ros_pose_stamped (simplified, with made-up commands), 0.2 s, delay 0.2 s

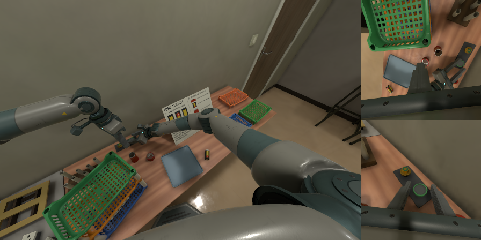R 675 202 35, 32 75 -58, 92 -40 -1, 55. L 474 158 270, -9 -14 -99, 71 69 -16, 0. Base. Camera 133 -18 775, 64 -17 -75, -25 -97 0
right_pose: {position: {x: 0.6748, y: 0.2021, z: 0.0351}, orientation: {x: -0.743, y: -0.486, z: -0.384, w: 0.255}}
right_gripper: {position: 0.0549}
left_pose: {position: {x: 0.4743, y: 0.1585, z: 0.2699}, orientation: {x: -0.387, y: -0.918, z: 0.083, w: 0.015}}
left_gripper: {position: 0.0000}
base: {forward: 0.0000, left: 0.0000, turn_left: 0.000}

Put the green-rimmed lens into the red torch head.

right_pose: {position: {x: 0.6761, y: 0.2040, z: 0.0336}, orientation: {x: -0.743, y: -0.486, z: -0.384, w: 0.254}}
left_pose: {position: {x: 0.4745, y: 0.1585, z: 0.2698}, orientation: {x: -0.387, y: -0.918, z: 0.082, w: 0.015}}
base: {forward: 0.0000, left: 0.0001, turn_left: 0.000}
